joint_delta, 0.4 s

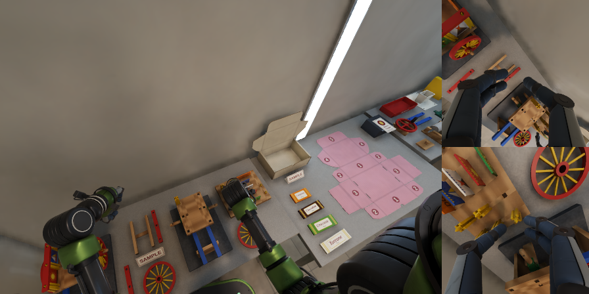R joints -19 -7 102 -22 -62 -145, 466 -132 929, -1 -1 -100, -98 21 0, 29, tips 0 -23 146, 12 22 147, -12 23 147. L joints 20 -16 138 29 -75 130, 443 298 1121, 32 14 -94, 84 -50 22, 26, tips 0 22 145, 12 -20 146, -12 -21 146. Torso joints 794. Base. Head -10 51. Camera 107 -13 1793, 61 -11 -78, -17 -98 0

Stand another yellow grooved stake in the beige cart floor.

R503501438490565523498t500502500i500498500m500498500 L500500500500500500499t500500500i500500500m500501500 B500500500
